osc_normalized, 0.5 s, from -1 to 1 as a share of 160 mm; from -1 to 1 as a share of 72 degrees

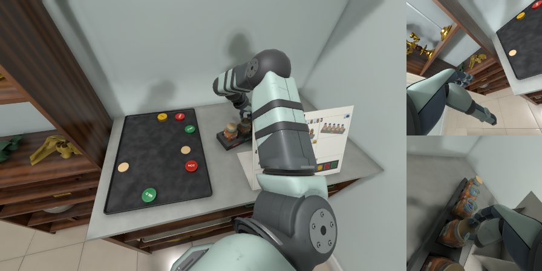R 421 -562 124, 1 -1 -100, -46 -89 1, 19, tips 12 24 104, 20 55 105, 5 55 105, -8 34 56. L 377 232 321, 0 0 -100, -100 0 0, 81, tips 13 10 103, 18 -89 104, 3 -89 105, -11 -90 102. Base. Head -39 49. Camera 110 -44 641, 52 -42 -75, -63 -78 0

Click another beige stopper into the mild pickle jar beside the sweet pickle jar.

[0.007, -0.013, 0.118, 0.000, 0.000, 0.000, 0.52, 0.000, 0.000, 0.000, 0.000, 0.000, 0.000, 0.000, 0.000, 0.000, 0.000, 0.000, 0.000, 0.009, -0.014, -0.001, 0.002, 0.001, 0.000, -1.00, 0.000, 0.000, 0.000, 0.000, 0.000, 0.000, 0.000, 0.000, 0.000, 0.000, 0.000, 0.000, 0.000, 0.000, 0.000, 0.000, 0.000]
